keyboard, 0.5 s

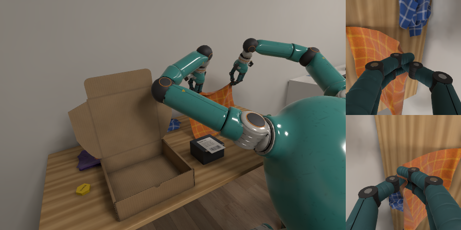R 330 308 1142, -22 88 41, 42 47 -78, 0, tips 0 -4 145, 12 -2 146, -12 4 147. L 79 310 1009, -22 88 42, -40 -47 78, 0, tips 0 4 142, 12 8 141, -12 -1 145. Base. Camera 1362, -3 39 92, 100 9 0

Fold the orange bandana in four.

R> d23 r50 s41 L> d21 r50 s41
